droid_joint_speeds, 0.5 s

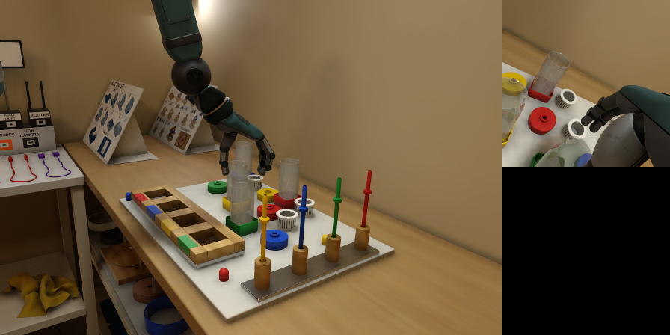R joints 13 51 115 -23 9, 580 -102 159, 4 9 -100, 94 -35 0, 65, tips 15 7 124, 21 86 126, 4 87 125. Torso joints 829. Base. Camera 137 -797 418, 53 80 -30, 84 -55 2

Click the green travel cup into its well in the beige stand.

[0.01, 0.12, -0.03, -0.10, 0.01, 0.32, 0.000, 0.000, 0.000, 0.000, 0.000, 0.000, 0.000, 0.000, 0.000, 0.000, 0.000, 0.000, 0.000]
